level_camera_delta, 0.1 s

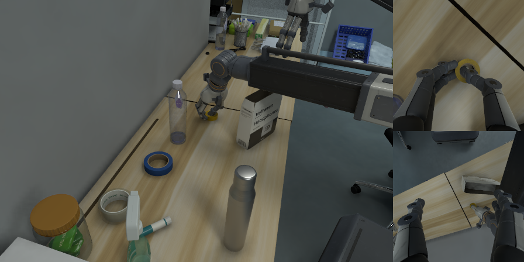R 292 324 867, 0 100 0, -62 0 -78, 126, tips 0 -75 146, 12 74 147, -12 74 147. L 56 607 914, -15 94 31, 93 3 36, 3, tips 0 11 145, 12 -9 147, -12 -9 146. Camera 628, 2 60 80, 100 -3 0

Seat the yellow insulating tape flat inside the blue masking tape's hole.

R500500500500500500500 L500500500500500500497t500486493i500512495m500511496
